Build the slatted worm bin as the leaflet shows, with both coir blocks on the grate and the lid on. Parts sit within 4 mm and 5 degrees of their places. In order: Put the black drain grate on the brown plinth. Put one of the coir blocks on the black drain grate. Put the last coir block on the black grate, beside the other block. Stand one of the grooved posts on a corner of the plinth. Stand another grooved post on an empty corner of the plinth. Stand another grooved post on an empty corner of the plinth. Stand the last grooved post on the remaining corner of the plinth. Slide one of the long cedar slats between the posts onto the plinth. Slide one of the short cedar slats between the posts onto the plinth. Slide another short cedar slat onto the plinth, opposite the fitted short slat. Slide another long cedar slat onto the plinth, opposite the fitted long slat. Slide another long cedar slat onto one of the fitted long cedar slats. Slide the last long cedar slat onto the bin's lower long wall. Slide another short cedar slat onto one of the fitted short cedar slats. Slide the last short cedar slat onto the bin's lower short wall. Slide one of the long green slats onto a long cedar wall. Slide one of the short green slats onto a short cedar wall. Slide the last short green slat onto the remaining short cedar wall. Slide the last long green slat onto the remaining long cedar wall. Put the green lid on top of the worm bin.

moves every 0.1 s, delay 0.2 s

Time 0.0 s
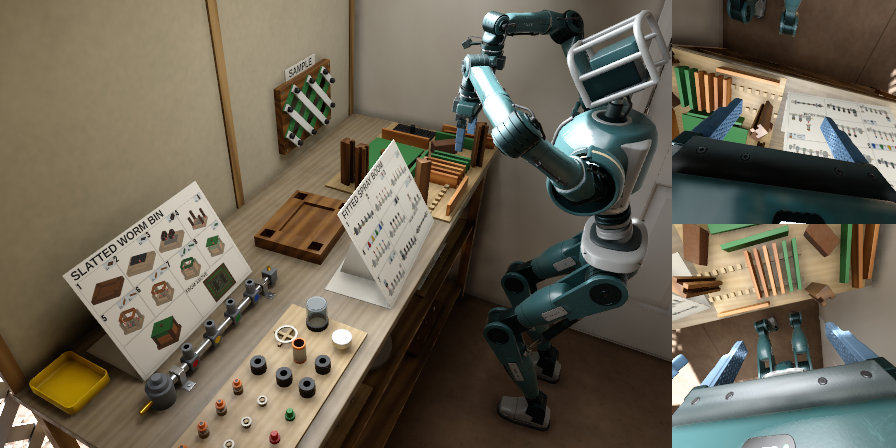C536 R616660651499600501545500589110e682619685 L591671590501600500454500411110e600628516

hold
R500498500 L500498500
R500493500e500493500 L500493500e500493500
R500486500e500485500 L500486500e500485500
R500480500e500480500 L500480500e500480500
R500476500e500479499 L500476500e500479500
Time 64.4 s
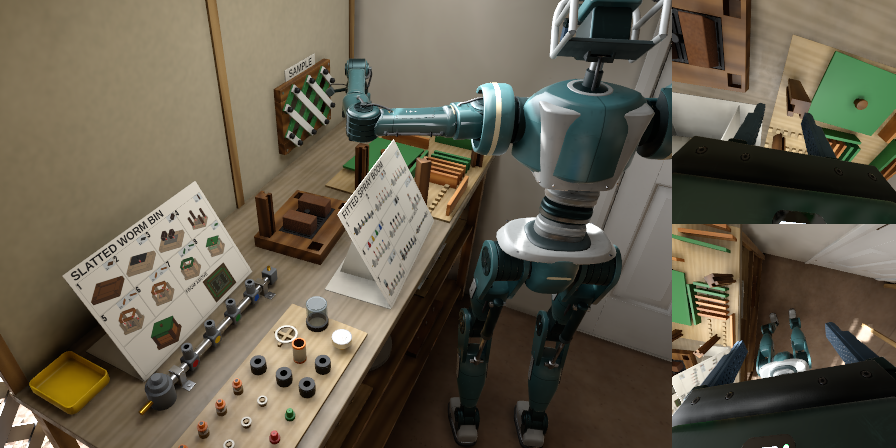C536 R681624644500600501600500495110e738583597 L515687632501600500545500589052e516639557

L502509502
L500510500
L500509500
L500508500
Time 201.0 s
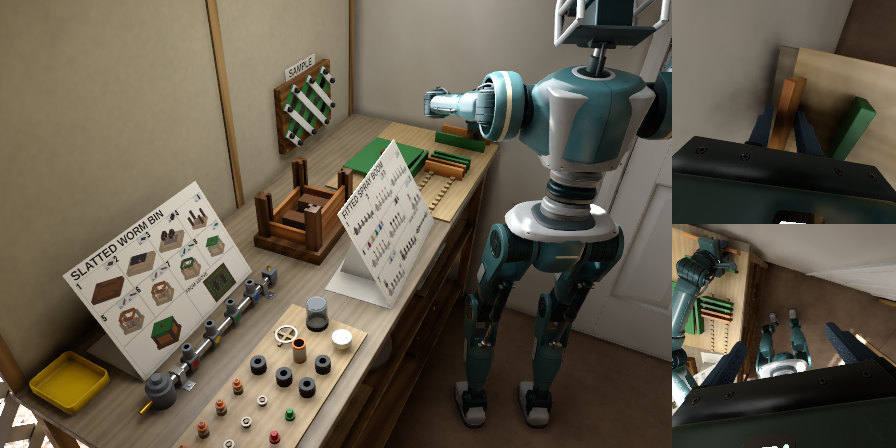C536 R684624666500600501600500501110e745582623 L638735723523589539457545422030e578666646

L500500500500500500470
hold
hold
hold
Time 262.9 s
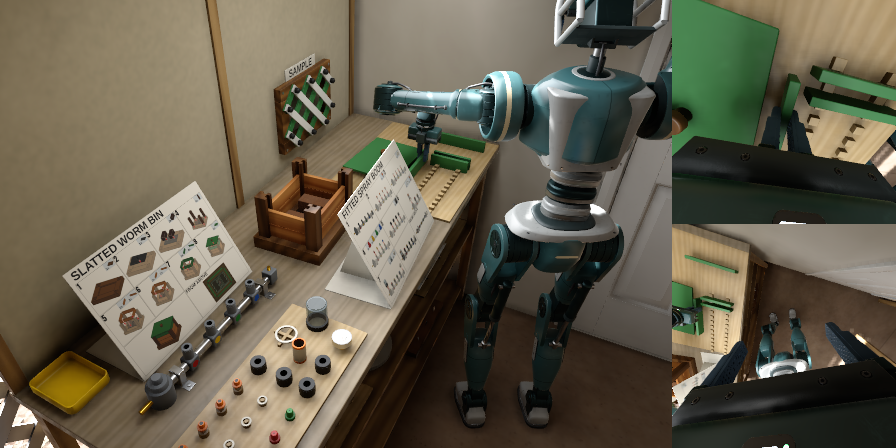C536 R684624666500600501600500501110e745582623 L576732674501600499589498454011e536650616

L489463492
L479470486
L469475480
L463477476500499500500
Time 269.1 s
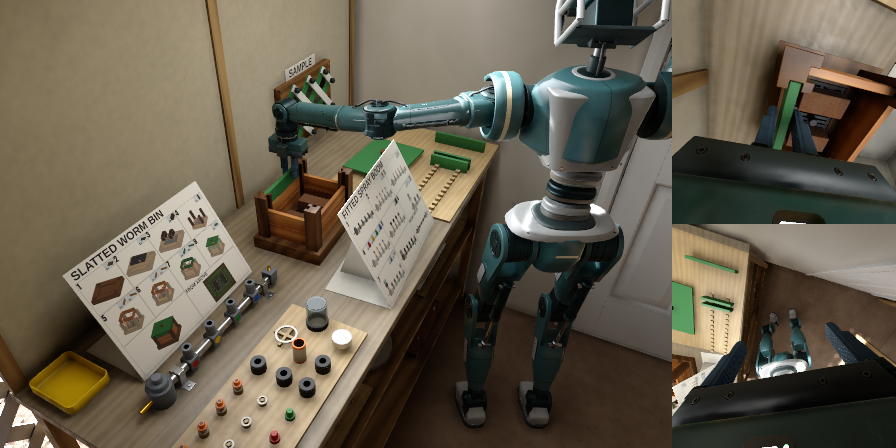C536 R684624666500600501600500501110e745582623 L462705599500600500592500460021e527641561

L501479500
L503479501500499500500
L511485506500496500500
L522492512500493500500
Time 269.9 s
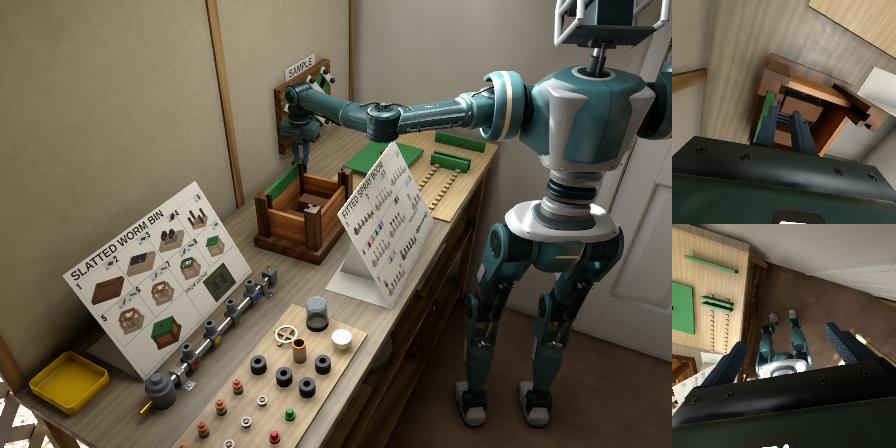C536 R684624666500600501600500501110e745582623 L473695605500600500596500471020e528640555

L546508524500486499500
L547509524500486499500
L546509524501486499500
L546509524501485500500
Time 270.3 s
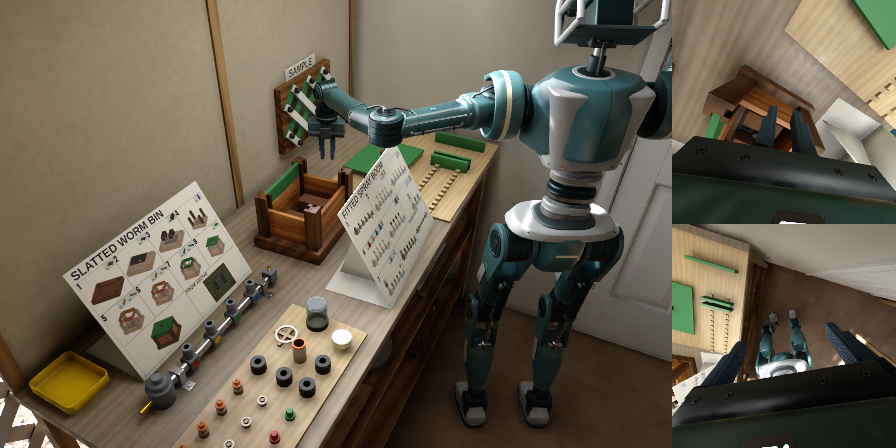C536 R684624666500600501600500501110e745582623 L493698615500600500600500492020e530641550

L546508524500485500500e497501510
L545508524500486499500e496504513
L545508525500486499500
L545508524500485499500
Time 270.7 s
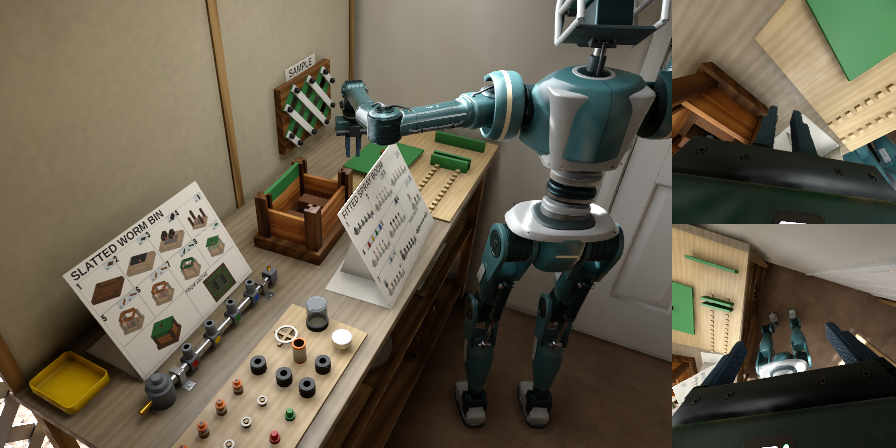C536 R684624666500600501600500501110e745582623 L514701626500600500599500514020e529640552

L545508523500485500500
L545508524500486500500
L545508524500486499500
L545508524501485499500
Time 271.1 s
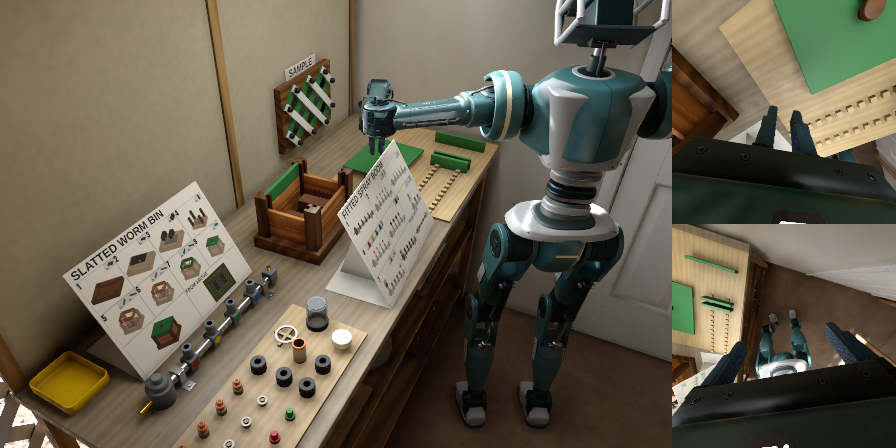C536 R684624666500600501600500501110e745582623 L533705636500600500593500535020e527640561

L545508524500485500500
L546508524500486500500
L545508524500486500500
L545508523500485500500
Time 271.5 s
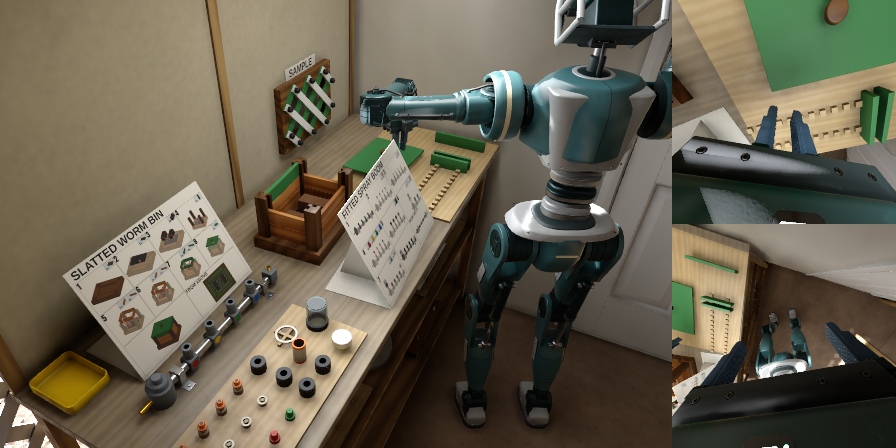C536 R684624666500600501600500501110e745582623 L553709647501600499584500555020e525639577

L545508524501485500500e509500547
L546508524501486500500e513499547
L545507524500486500500e517501547
L545508523500485499500e521503546
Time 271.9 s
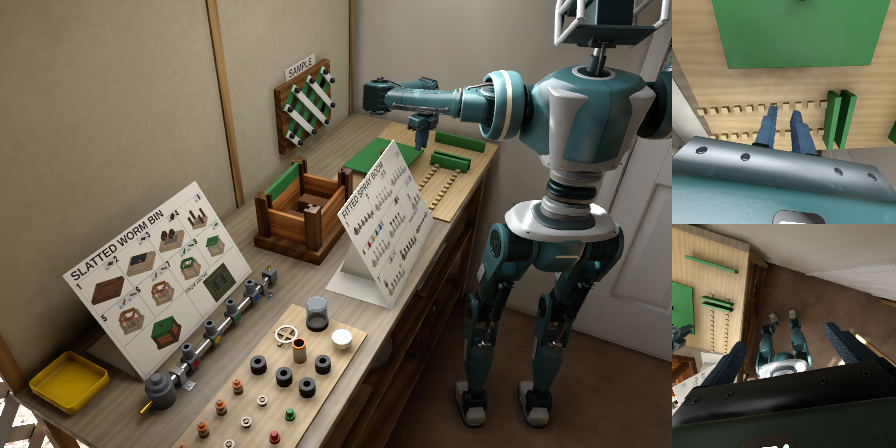C536 R684624666500600501600500501110e745582623 L573712658500600500570500572020e528640597

L543509522500486499500
L537511519500489500500
L527512514501492500500
L514511508501495500500
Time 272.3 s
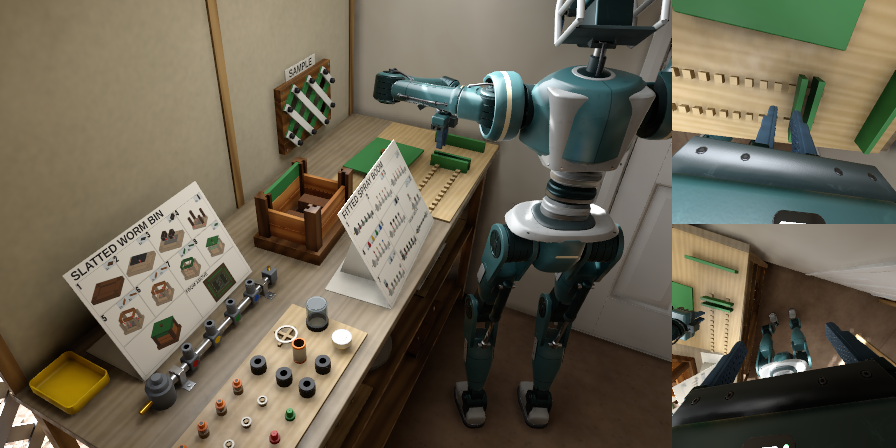C536 R684624666500600501600500501110e745582623 L592716668501600499553500585020e536641618

L505510503
L501510501
L500510500
L500509500
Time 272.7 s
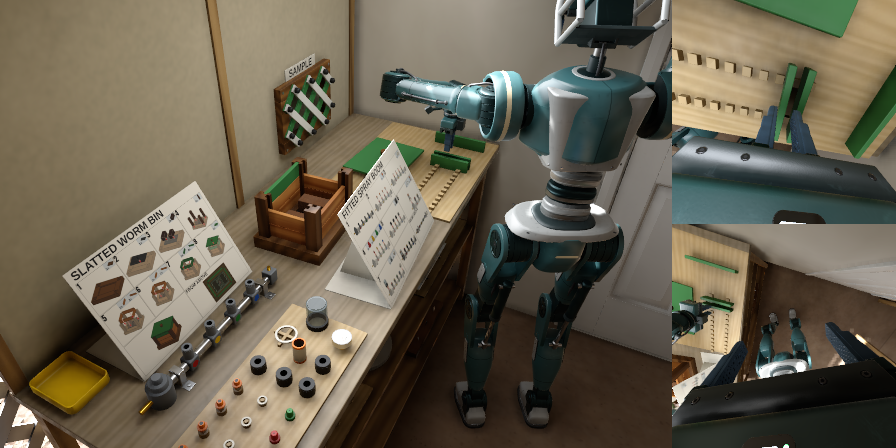C536 R684624666500600501600500501110e745582623 L598721671501600500548500588020e542644625

L500506500
L500504500
hold
hold
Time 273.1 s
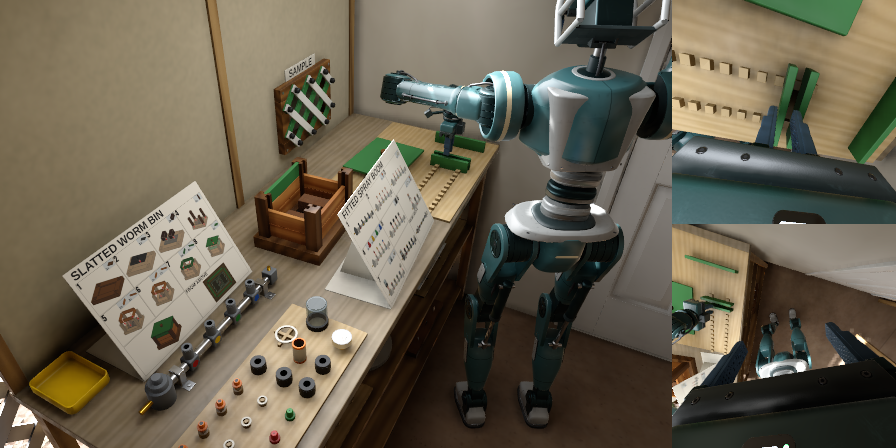C536 R684624666500600501600500501110e745582623 L598724671501600500548500588020e542645626

hold
L500504500
L499508500500499500500
L500514499
L500518500
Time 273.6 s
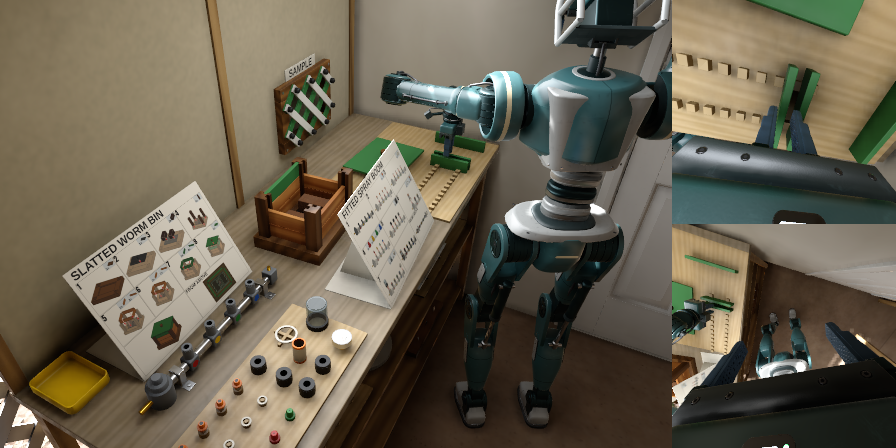C536 R684624666500600501600500501110e745582623 L598726671501600500548500588020e543646626

L500517500
L500515500
L500510500
L500506500
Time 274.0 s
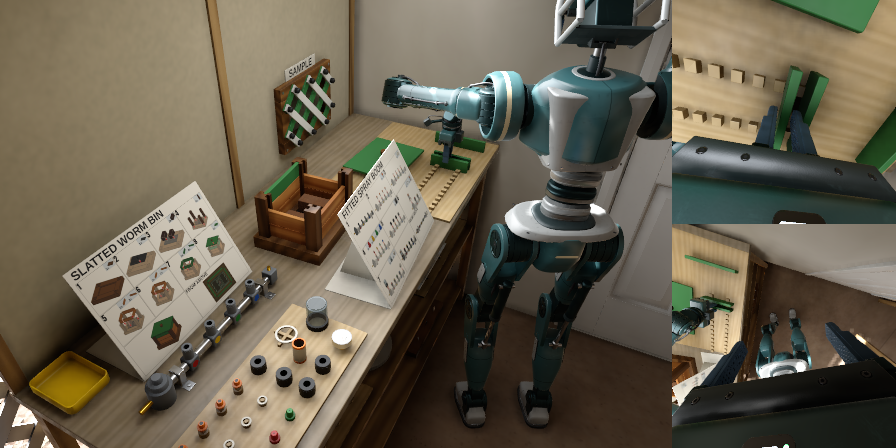C536 R684624666500600501600500501110e745582623 L598733671501600500547500588020e544649627

hold
L500501500
L500500500500500500480
hold
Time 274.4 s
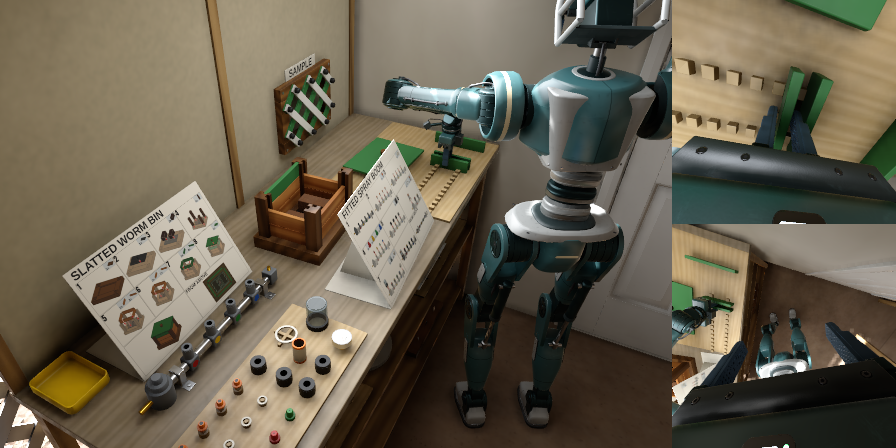C536 R684624666500600501600500501110e745582623 L598735671501600500547500588020e544650627

hold
hold
hold
hold
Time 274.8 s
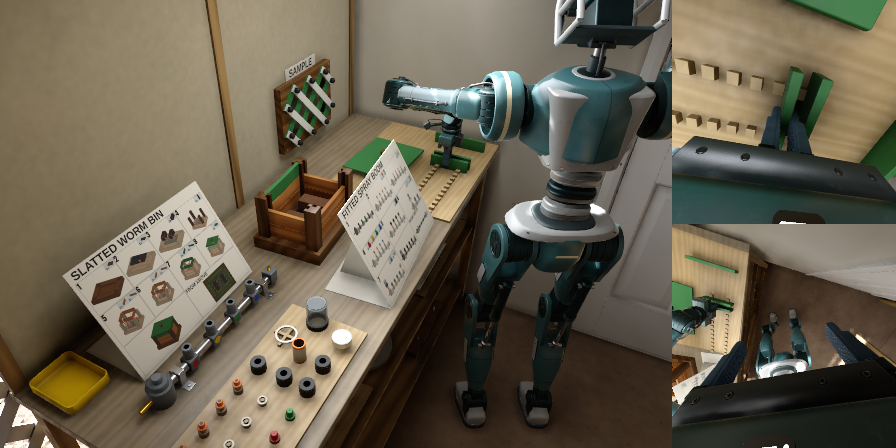C536 R684624666500600501600500501110e745582623 L598735671501600500547500588011e544650627

L500497500
L500494500
L500491500
L500487500
L500480500e496487498
L500474500
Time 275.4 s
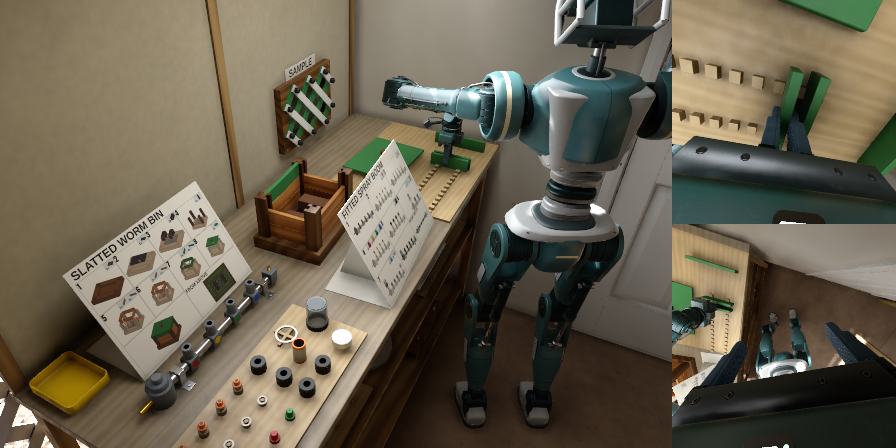C536 R684624666500600501600500501110e745582623 L598733671501600500547500588011e544650627

L497470498
L492470495
L482475490
L472481484
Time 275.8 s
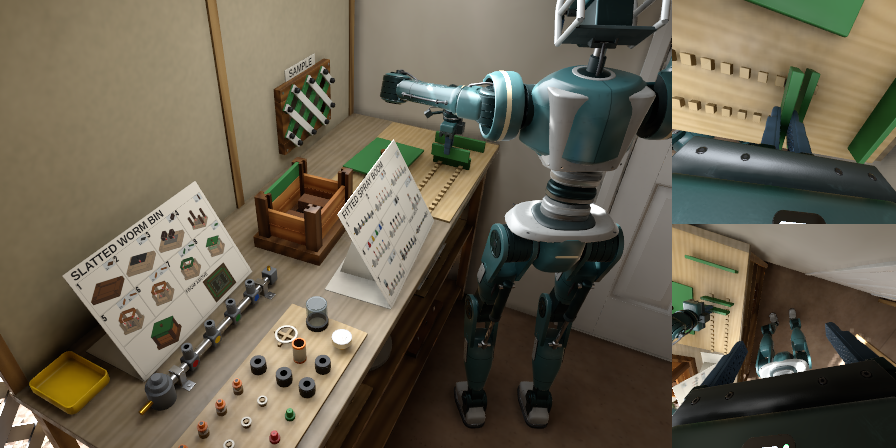C536 R684624666500600501600500501110e745582623 L597722670501600500547500588011e542644625

L464485480500499500500
L460485478
L459486476499499500500
L459487476499499500500
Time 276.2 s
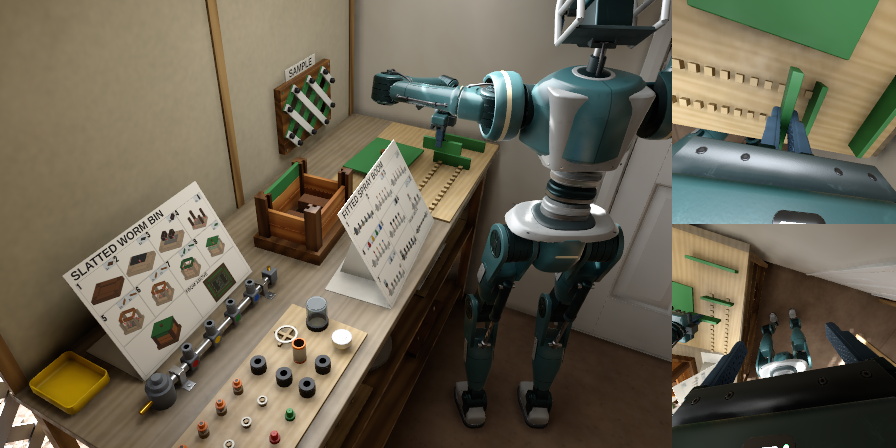C536 R684624666500600501600500501110e745582623 L586713664501600500547499588011e534641613

L459487477
L458486477
L458486476500499500500
L459486476
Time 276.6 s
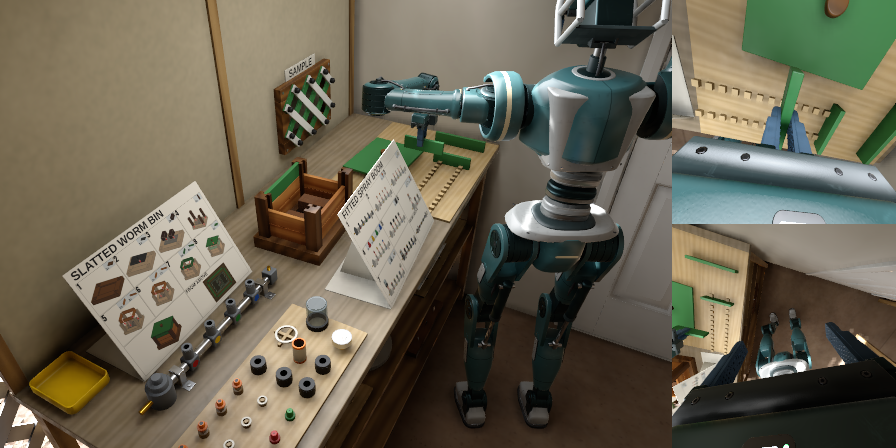C536 R684624666500600501600500501110e745582623 L568707653501600500546499589011e526639592

L458486477500499501500
L458486477
L459487476499499500500e505504464
L458486476e506507469
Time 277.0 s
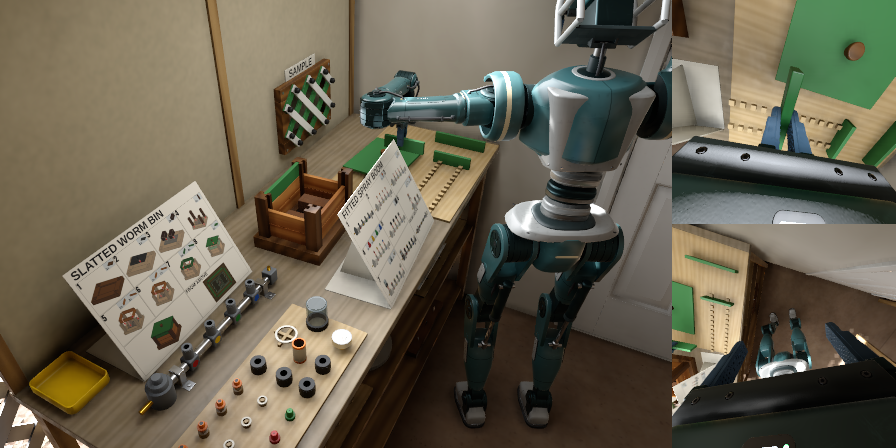C536 R684624666500600501600500501110e745582623 L550701643501600501545499589011e525639572

L459486477500499500500
L459487477
L459487476
L458486476499499501500
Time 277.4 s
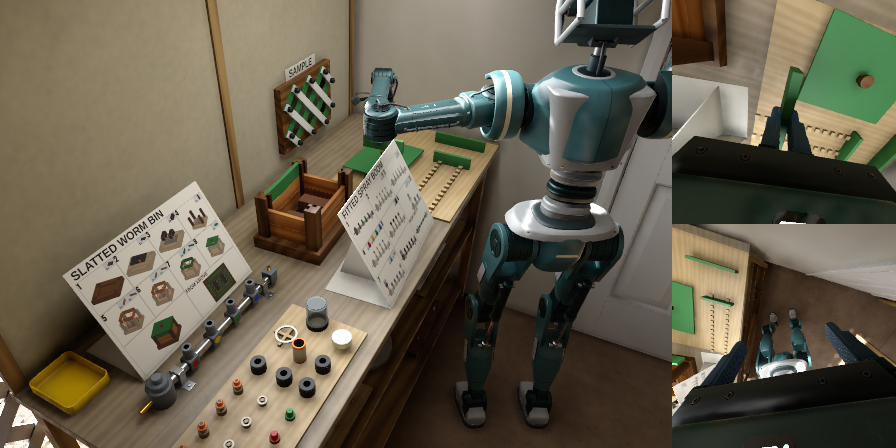C536 R684624666500600501600500501110e745581623 L532694632501600501544499590011e528641557

L458486477e505504486
L459486477500499500500
L459486477500499500500
L459486477
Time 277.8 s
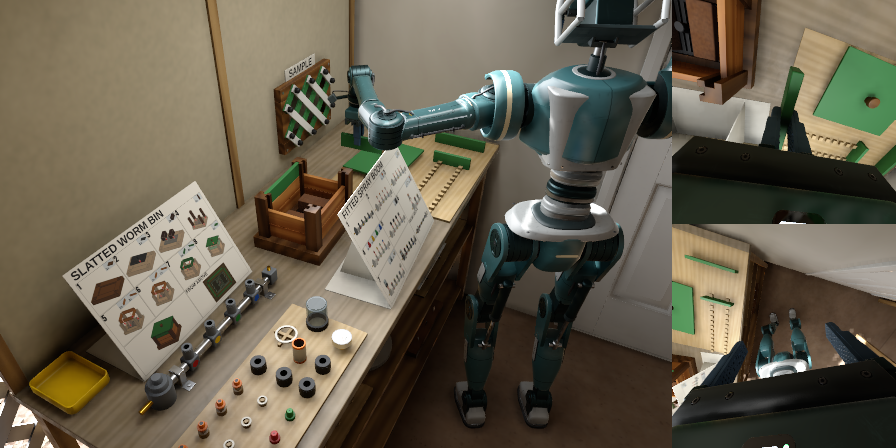C536 R684624666500600501600500501110e745581623 L513688622501600500543499590011e530642549

L459486477500499501500
L460488477
L469494482e499492501
L478499488
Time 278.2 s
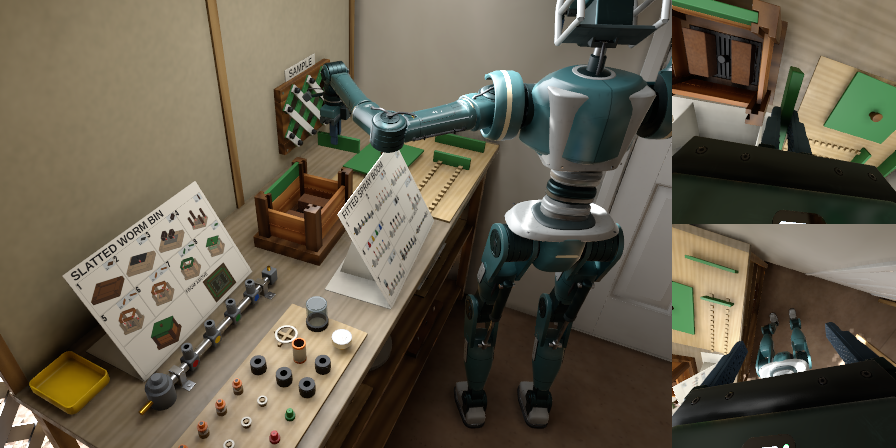C536 R684624666500600501600500501110e745581623 L495682612501600501542499591011e531641547

L488503494
L495507498
L498509499
L499509499500499500500
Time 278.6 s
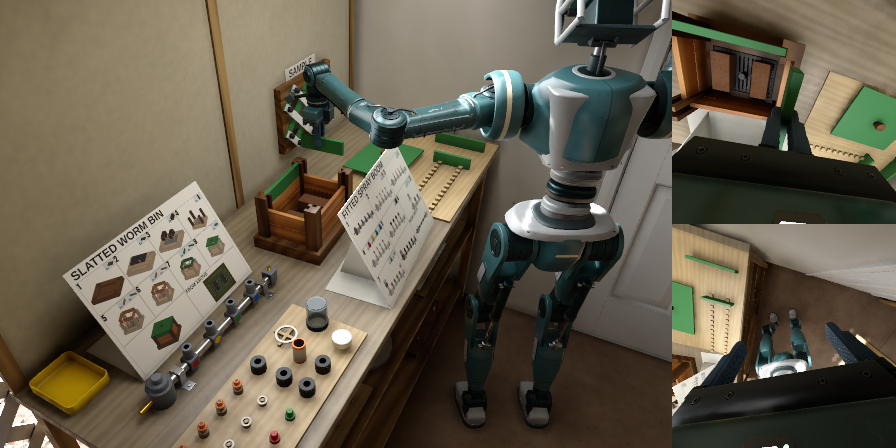C536 R684624666500600501600500501110e745581623 L485681606500600501542499591011e531639547

L500509500
L500508500
L500505500
L500503500
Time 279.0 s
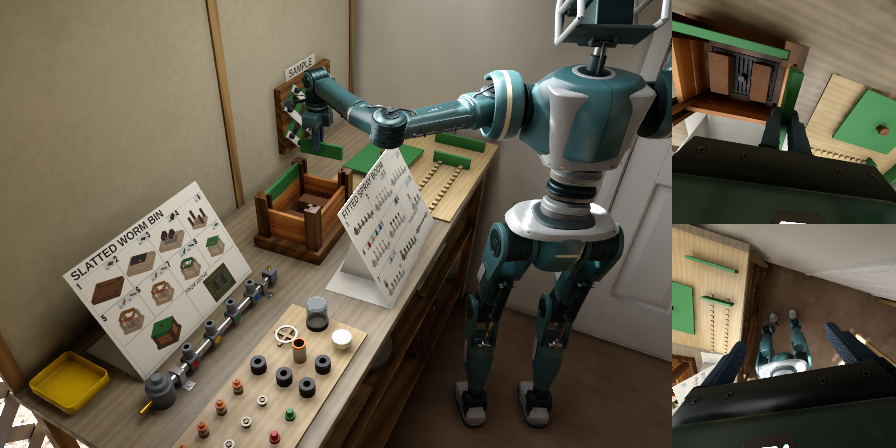C536 R684624666500600501600500501110e745581623 L484685605500600501541499591011e531639547

hold
hold
hold
L500504500
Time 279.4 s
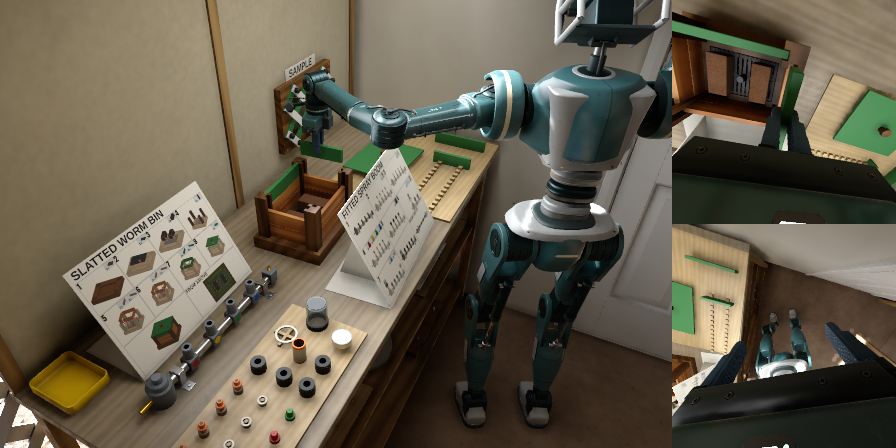C536 R684624666500600501600500501110e745581623 L484687605500600501541499591011e531639547

L501509500
L501509500
L500506500
L500507500
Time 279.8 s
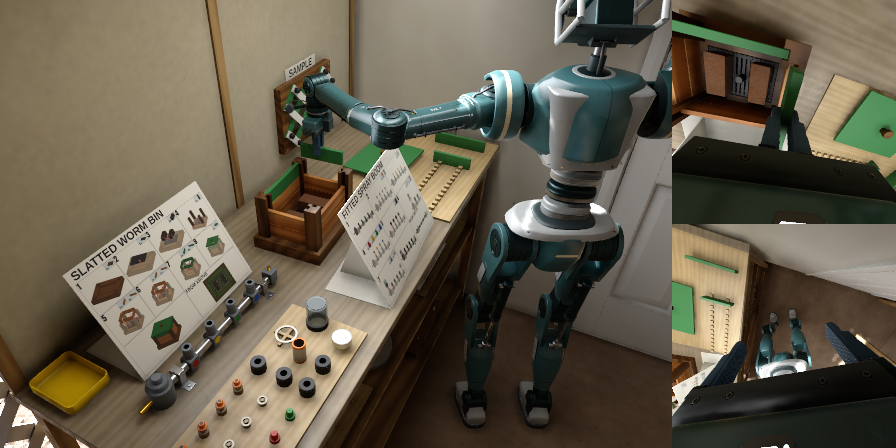C536 R684624666500600501600500501110e745581623 L485689605500600501541499591011e531640546

L500510500
L500510500
L500508500
L500509500
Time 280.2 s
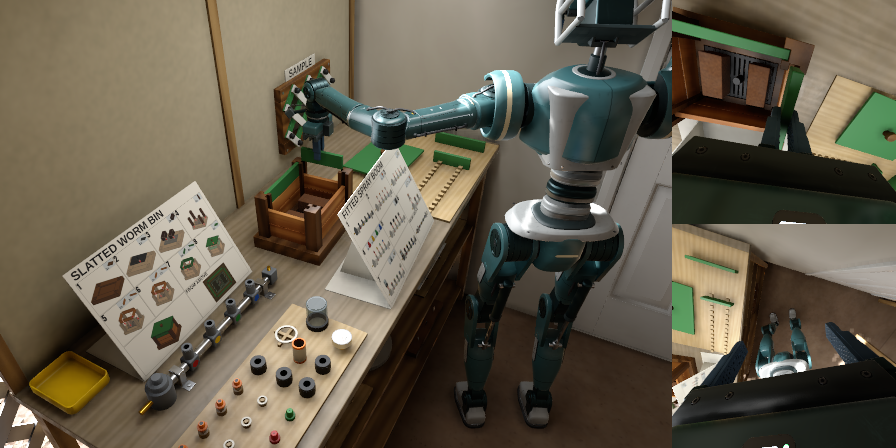C536 R684624666500600501600500501110e745581623 L485693605500600501541499591011e531640546

L500513500e499505502
L500518500
L500521500
L500517500
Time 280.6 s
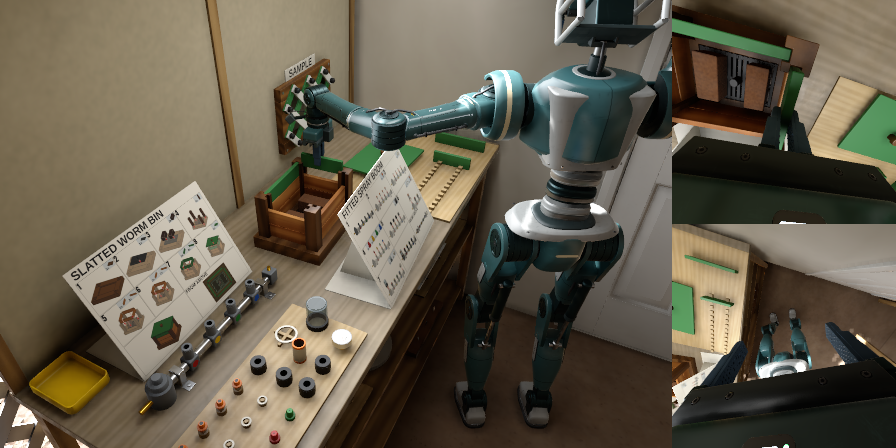C536 R684624666500600501600500501110e745581623 L485698605500600501541499591011e531641546

L500511500
L500506500
L500503500
L500502500
